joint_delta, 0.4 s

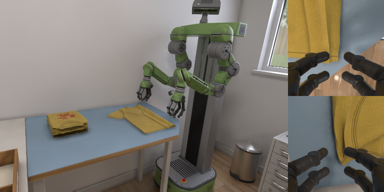R joints 2 -36 49 108 118 150 116, 369 -207 873, 14 0 -99, 99 0 14, 25, tips 18 -20 147, 18 21 147, -18 21 147, -18 -19 146. L joints -7 -47 67 95 127 138 135, 368 165 872, 13 0 -99, -99 0 -13, 22, tips 18 20 145, 18 -18 145, -18 -19 145, -18 18 145. Torso joints 699. Base. Camera 1133 945 1282, -54 -80 -27, -84 54 7

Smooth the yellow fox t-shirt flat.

R485585527334452549472483t500509498i500488497m500488497r500511497 L510610507337478543462504t500502501i500497502m500497502r500503502 B500500500
